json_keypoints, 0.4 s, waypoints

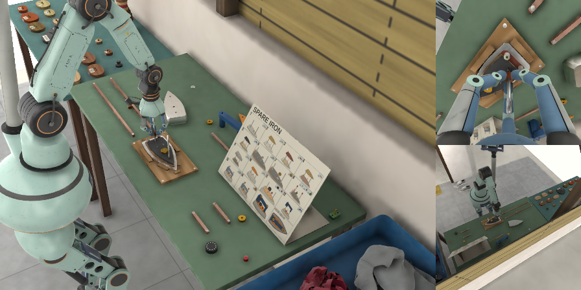R 347 35 81, -1 0 -100, 97 25 -1, 11, tips 0 -12 146, 12 7 146, -12 7 146. Base. Camera -221 -1389 1246, 39 67 -63, 86 -51 0
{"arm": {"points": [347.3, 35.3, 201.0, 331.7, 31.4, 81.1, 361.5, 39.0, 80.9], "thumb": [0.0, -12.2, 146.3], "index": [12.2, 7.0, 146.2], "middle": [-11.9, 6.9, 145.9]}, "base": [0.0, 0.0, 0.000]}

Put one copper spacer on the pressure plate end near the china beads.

{"arm": {"points": [346.7, 35.5, 174.3, 336.7, 32.9, 54.3, 356.1, 37.9, 54.3], "thumb": [0.0, -8.0, 144.1], "index": [5.8, 3.9, 142.9], "middle": [-6.3, 3.8, 142.9]}, "base": [0.0, -0.1, 0.000]}
